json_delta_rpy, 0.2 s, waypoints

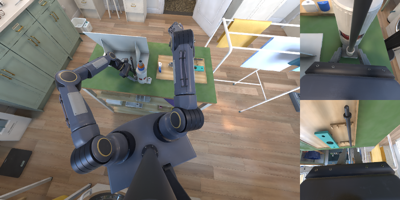R 555 -553 98, -32 -63 -71, 90 -44 0, 21. L 524 -71 18, -39 -59 -70, -83 55 0, 51. Base. Camera 28 -20 698, 36 -13 -92, -34 -94 0

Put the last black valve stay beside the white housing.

{"right": {"position": {"x": 0.9, "y": -1.0, "z": -21.5}}, "left": {"position": {"x": -0.1, "y": -0.8, "z": -1.7}, "rotation": {"roll": 0.2, "pitch": -0.1, "yaw": 0.1}, "grip": 0.38}, "base": {"forward": 0.0, "left": 0.1, "turn_left": 0.0}}
